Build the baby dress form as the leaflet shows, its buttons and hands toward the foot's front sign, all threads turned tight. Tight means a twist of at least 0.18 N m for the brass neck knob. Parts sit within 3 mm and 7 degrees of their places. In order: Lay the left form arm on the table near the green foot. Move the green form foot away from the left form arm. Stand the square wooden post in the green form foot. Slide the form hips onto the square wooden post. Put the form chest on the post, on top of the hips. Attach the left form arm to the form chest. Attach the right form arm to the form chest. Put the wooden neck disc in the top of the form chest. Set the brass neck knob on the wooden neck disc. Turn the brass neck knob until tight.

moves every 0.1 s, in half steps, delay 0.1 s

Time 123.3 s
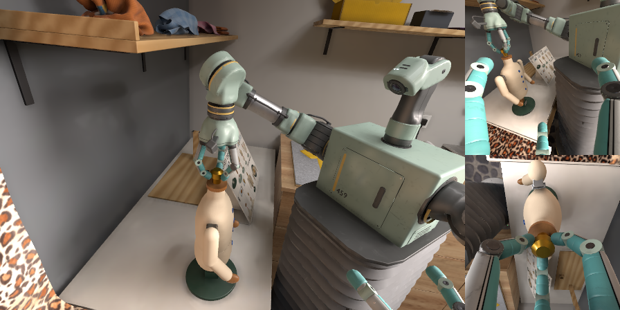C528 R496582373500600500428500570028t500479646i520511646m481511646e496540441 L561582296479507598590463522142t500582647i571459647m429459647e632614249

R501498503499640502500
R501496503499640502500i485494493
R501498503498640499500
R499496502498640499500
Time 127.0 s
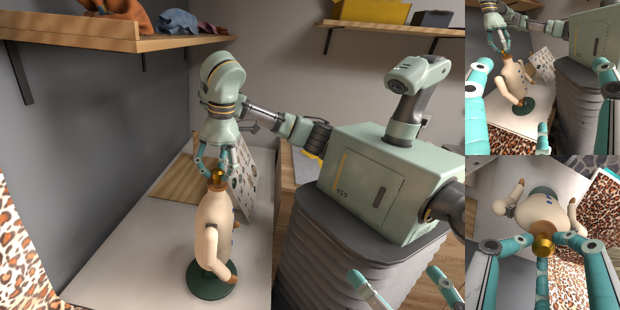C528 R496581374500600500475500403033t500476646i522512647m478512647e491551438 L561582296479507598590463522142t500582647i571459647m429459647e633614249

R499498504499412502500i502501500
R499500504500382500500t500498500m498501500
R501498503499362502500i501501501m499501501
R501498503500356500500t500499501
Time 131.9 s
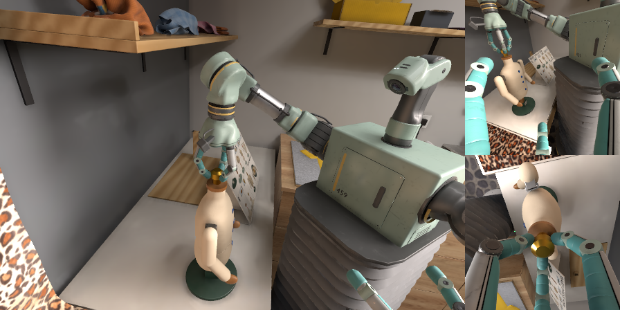C528 R496582373500600500444500583028t500478646i520511646m481511646e499534442 L561582296479507598590463522142t500582647i571459647m429459647e633614249

R499496502500636500500
R501496503500636500500
R501496503500636500500
R501496503500636500500
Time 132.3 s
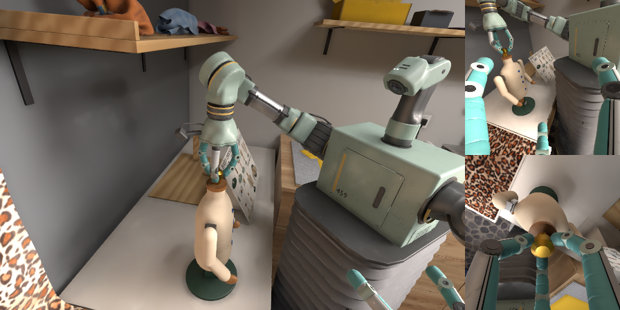C528 R495582373500600500521500598028t500478646i520511646m481511646e498537442 L561582296479507598590463522142t500582647i571459647m429459647e632614249

R500496504500638500500
R500496504500638500500
R500496504500636500500
R502496505500636500500
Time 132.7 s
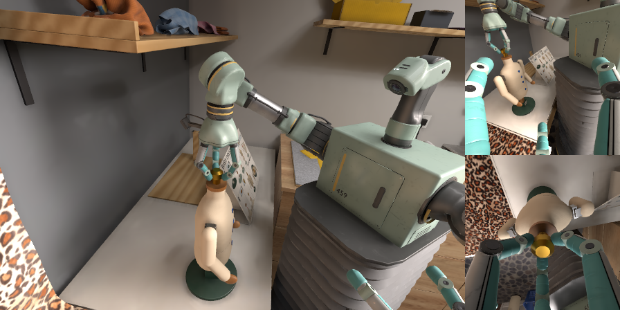C528 R495582373500600500585500552029t500478646i520511646m481511646e496539442 L561582296479507598590463522142t500582647i571459647m429459647e632614249

R502496505500636500500
R502496505500636500500
R503496503500636500500
R503496503500636500500
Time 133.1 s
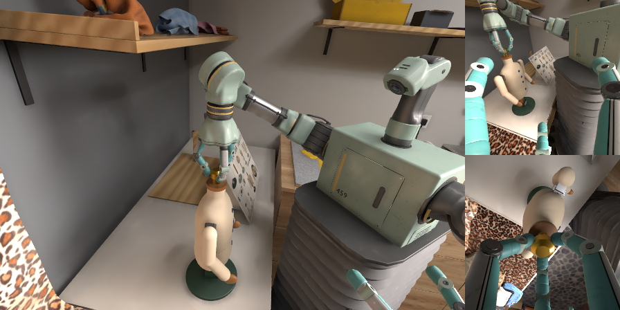C528 R495582373500600500597500475028t500478646i520511646m481511646e495542441 L561582296479507598590463522142t500582647i571459647m429459647e632614249

R503496503500636500500e487528488
R503496503500636500500i484494493m515492493
R503496503500636500500
R504496501500632500500
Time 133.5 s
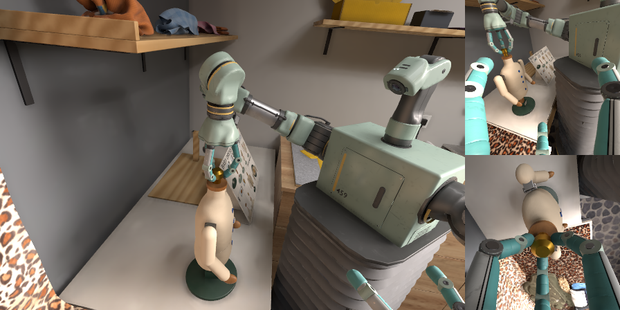C528 R495582374500600500548500412029t500478646i520511646m481511646e493546440 L561582296479507598590463522142t500582647i571459647m429459647e633614249

R504496501500612500500
R504496501500586500500
R503496503500550500500
hold
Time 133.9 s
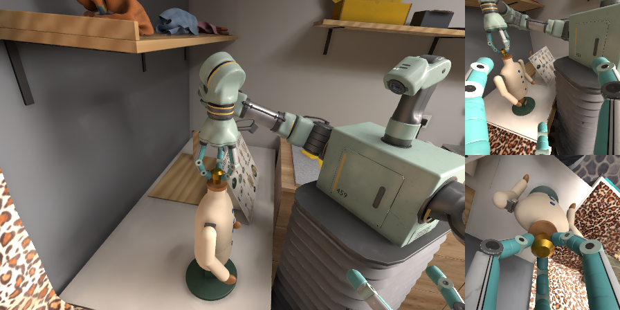C528 R495582374500600500481500402029t500478646i520511646m481511646e492550438 L561582296479507598590463522142t500582647i571459647m429459647e633614249

hold
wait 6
Rt500505498i491497497m508496497
R501494503500498500500t500499500i499500500m501500500
R501494503500492500500t500498500i501501500m499501500
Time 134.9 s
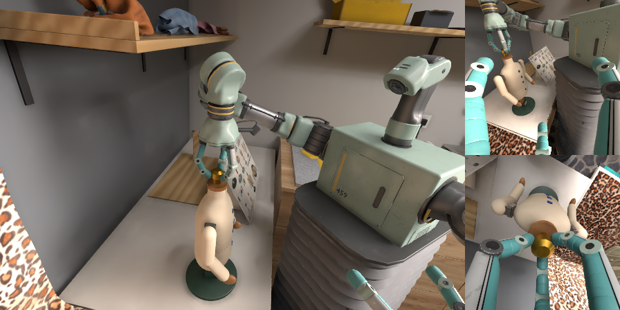C528 R496582374500600500472500404029t500478646i520511647m481511646e492550438 L561582296479507598590463522142t500582647i571459647m429459647e633614249

R501496503500484500500t500497500i502501500m498501500
R501498503500466500500t500497500i503502500m497502500
R501498503499446502500t500497500
R501498503499412502500i503501500m497502500
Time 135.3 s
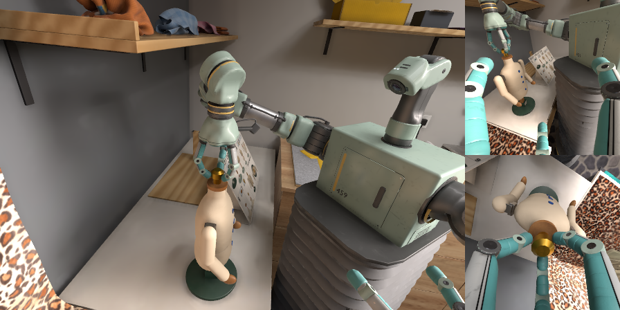C528 R496582374500600500480500402035t500474646i522513647m478512647e492550438 L561582296479507598590463522142t500582647i571459647m429459647e633614249

R501498503500382500500
R499498502500362500500t500499500i501501499
R499498502500356500500
R499498502500354500500
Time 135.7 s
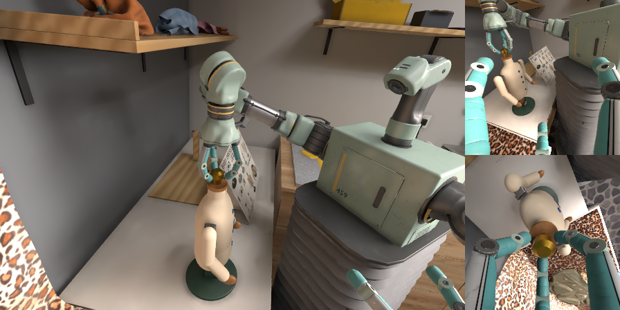C528 R495582374500600500541500409040t500472646i525514647m476514647e493546440 L561582296479507598590463522142t500582647i571459647m429459647e633614249

R501498503500354500500t500499500
R502498501500354500500
R502498501500354500500
R502496501499354502500
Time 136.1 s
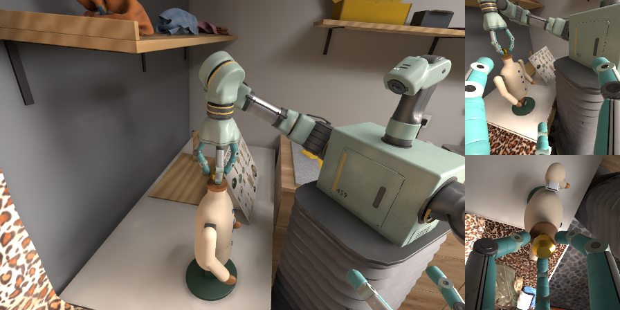C528 R495582373500600500596500472041t500471646i525514646m476514647e495542441 L561582296479507598590463522142t500582647i571459647m429459647e632614249

R502496501500354500500
R502496501500354500500
R502498501500354500500
R504498501500352500500
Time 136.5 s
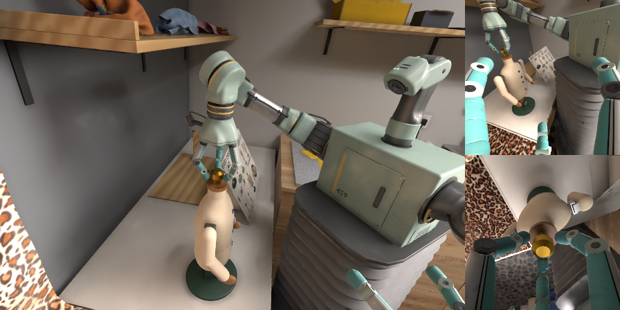C528 R495582373500600500583500555041t500471646i525514646m476514647e497538442 L561582296479507598590463522142t500582647i571459647m429459647e632614249

R504498501500352500500
R503498503500352500500
R503498503498354499500
R503498503500354500500
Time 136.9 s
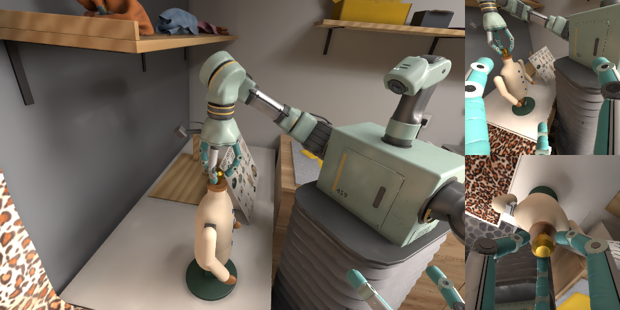C528 R496582373500600500511500599041t500471646i525514646m476514647e498535442 L561582296479507598590463522142t500582647i571459647m429459647e632614249

R503498503500354500500
R503498503499354502500
R503498503500354500500
R502498505500354500500
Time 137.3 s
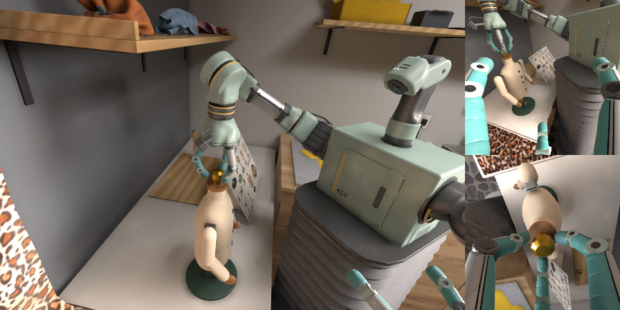C528 R496582373500600500431500573041t500471646i525514646m476514647e499533442 L561582296479507598590463522142t500582647i571459647m429459647e632614249

R502498505500358500500
R500498504500378500500
R502498505500408500500
R501498503500446500500
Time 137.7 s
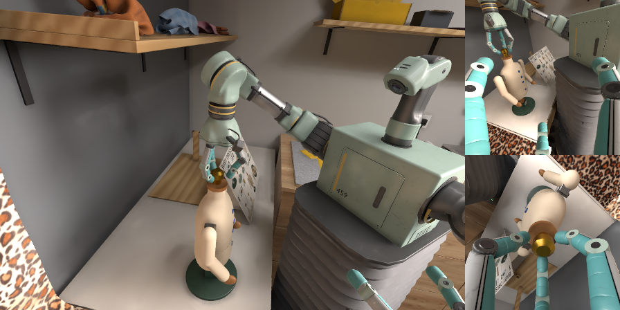C528 R496582373500600500400500498041t500471646i525514646m476514647e500531443 L561582296479507598590463522142t500582647i571459647m429459647e632614249

hold
hold
hold
hold
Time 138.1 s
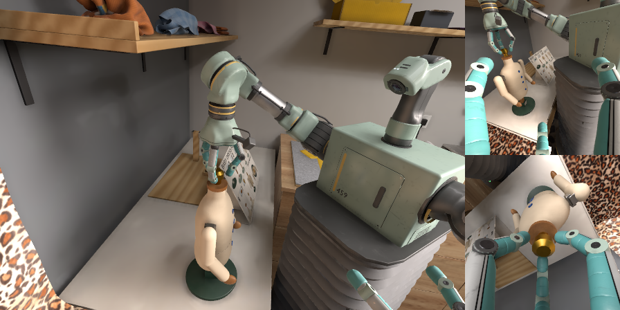C528 R496582373500600500403500474041t500471646i525514646m476514647e501531443 L561582296479507598590463522142t500582647i571459647m429459647e632614249

hold
hold
hold
R501500503
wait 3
Rt500504500i497498500m504497499
Rm505497499
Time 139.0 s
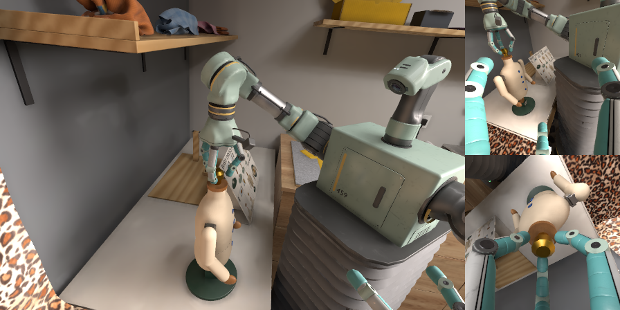C528 R496582373500600500403500475041t500471646i525514646m476514647e501531443 L561582296479507598590463522142t500582647i571459647m429459647e632614249

R501498503500502500500t500504500i496498500
R501498503500506500500t500504500i496498500m504498500
R501498503500522500500t500504500i496498500m504498500
R501498503500544500500t500504500i501500500m499500500
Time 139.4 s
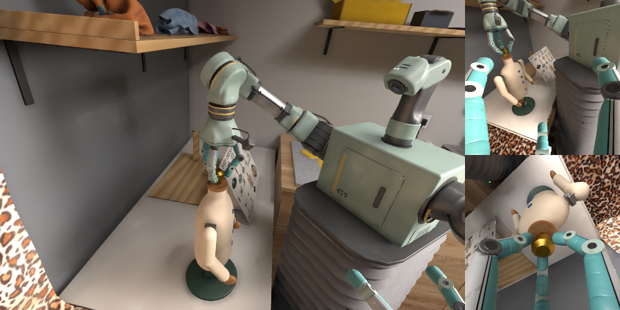C528 R496582373500600500403500477032t500476646i521512647m480512647e501531443 L561582296479507598590463522142t500582647i571459647m429459647e632614249

R501498503500580500500t500502499i496498498m504498498
R502498501498610499500t500506497i490495495m509494495
R502498501498628499500t500509496i484492493m515491493
R501498503498634499500t500510496i484493493
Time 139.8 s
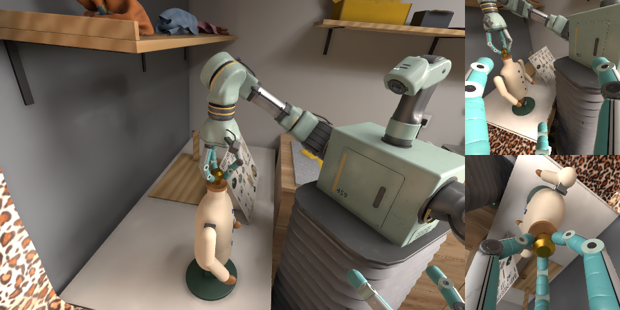C528 R496582373500600500403500524029t500478646i521511646m481511646e500532443 L561582296479507598590463522142t500582647i571459647m429459647e632614249

R501496503500636500500
R499496502500638500500i485494494
R500496500500638500500
R499498502500636500500e489518491
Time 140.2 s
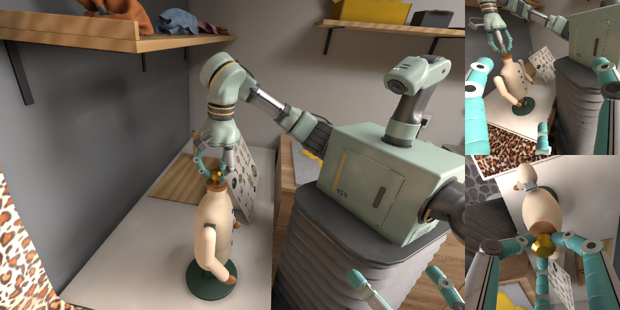C528 R496582373500600500451500587029t500478646i521511646m481511646e499534443 L561582296479507598590463522142t500582647i571459647m429459647e632614249

R501498503500636500500
R500496504500636500500
R500496504500636500500
R500496504500636500500
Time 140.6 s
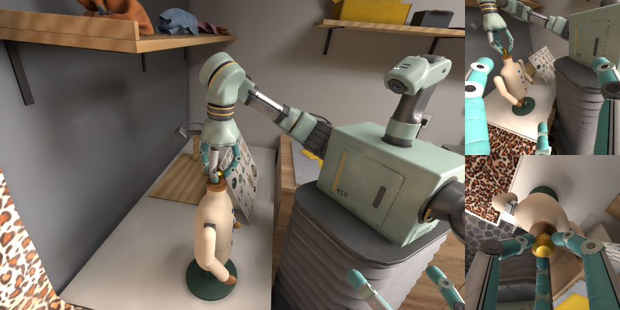C528 R495582373500600500529500596029t500478646i521511646m481511646e497536442 L561582296479507598590463522142t500582647i571459647m429459647e633614249

R499498502500638500500i484495493
R501498503500638500500
R500498504500638500500
R502498505500636500500
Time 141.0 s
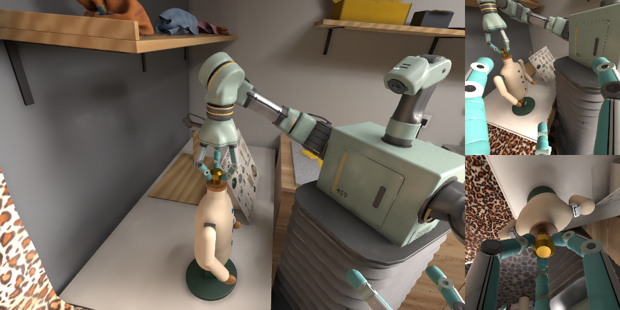C528 R495582373500600500589500545028t500479646i520512646m481511646e496539442 L561582296479507598590463522142t500582647i571459647m429459647e633614249

R500498504500636500500
R502496505500636500500
R503496503500636500500
R503496503500636500500
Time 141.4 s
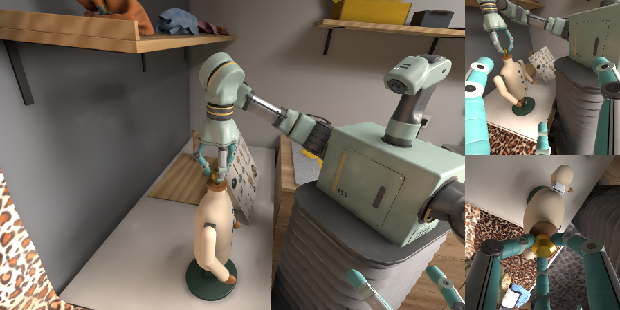C528 R495582373500600500594500466028t500479646i520512646m481511646e495542441 L561582296479507598590463522142t500582647i571459647m429459647e633614249

R503498503500636500500e489526489
R503498503500636500500
R503498503500636500500m515493493
R503496503500632500500
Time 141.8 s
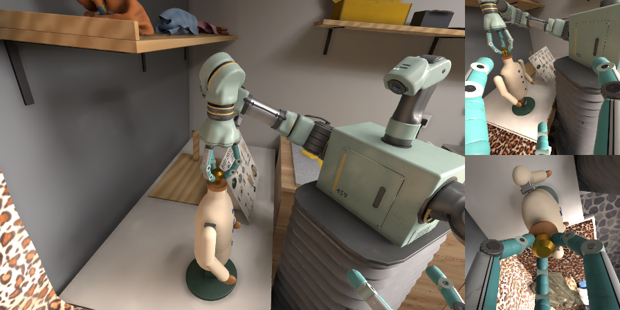C528 R495582374500600500541500409028t500479646i520512646m481511646e493546440 L561582296479507598590463522142t500582647i571459647m429459647e633614249

R503498503500612500500
R503496503500586500500
R504496501500550500500
hold
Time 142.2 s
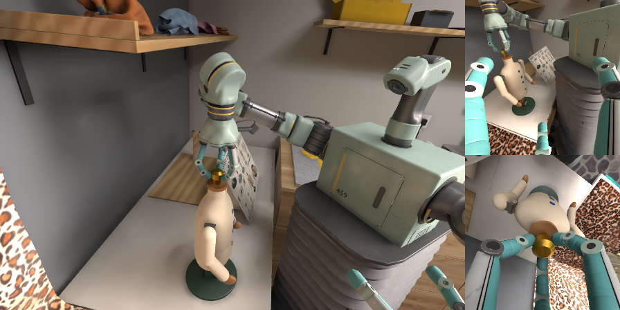C528 R495582374500600500478500402028t500479646i520512646m481511646e492549439 L561582296479507598590463522142t500582647i571459647m429459647e632614249

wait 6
Ri484495494m515494493
hold
hold
Rt500504498i492497497m508497497
R501496503500498500500t500499500i500499500m500499500
R501496503500492500500t500498500i501500500m499500500
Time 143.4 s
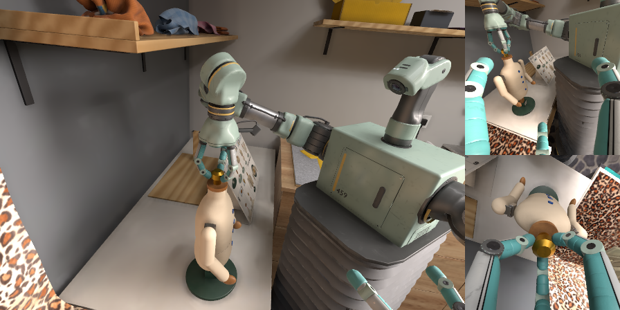C528 R496582373500600500473500404029t500479646i520512646m481511646e492549438 L561582296479507598590463522142t500582647i571459647m429459647e633614249

R501496503500484500500t500497500i502501500m498501500
R501496503500468500500t500497500i503502500m497502500
R500498504500450500500t500497500
R500498504500418500500t500497500i501501500m498502500
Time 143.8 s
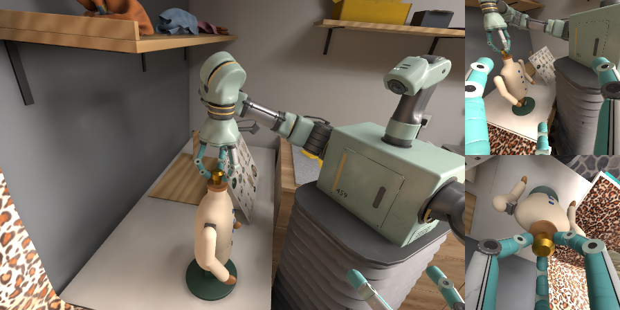C528 R496582373500600500482500402035t500475646i523513647m478512647e492549439 L561582296479507598590463522142t500582647i571459647m429459647e633614249

R501498503500392500500m498501500
R501498503500372500500t500498500i501500500
R499498502500366500500m499501500
R499498502500364500500
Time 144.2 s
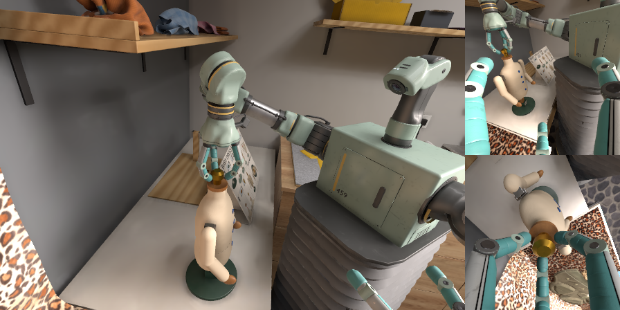C528 R496582374500600500537500407040t500472646i524514647m476514647e493546440 L561582296479507598590463522142t500582647i571459647m429459647e632614249

R499498502500364500500
R502498501500364500500
R502498501500364500500
R502498501500364500500
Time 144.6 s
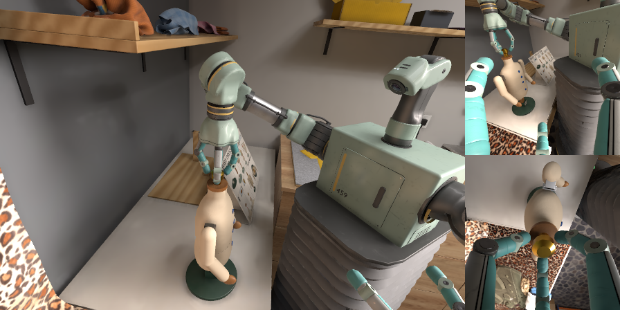C528 R495582373500600500593500463041t500472646i525514647m475514647e495542441 L561582296479507598590463522142t500582647i571459647m429459647e632614249

R502498501500364500500
R502498501498364499500e504492501
R502498501498364499500
R501496503500364500500
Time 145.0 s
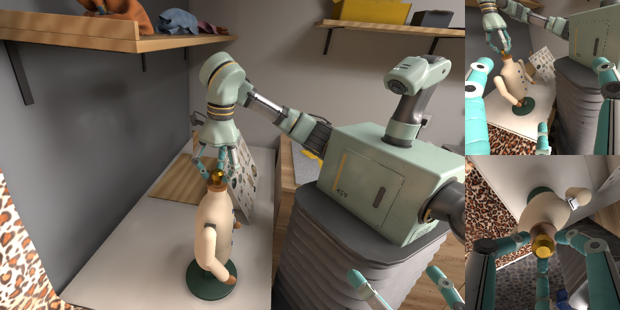C528 R495582373500600500591500542041t500472646i525514647m475514647e497539442 L561582296479507598590463522142t500582647i571459647m429459647e632614249

R501496503499364502500
R504498501499364502500
R504498501500364500500
R503498503500364500500
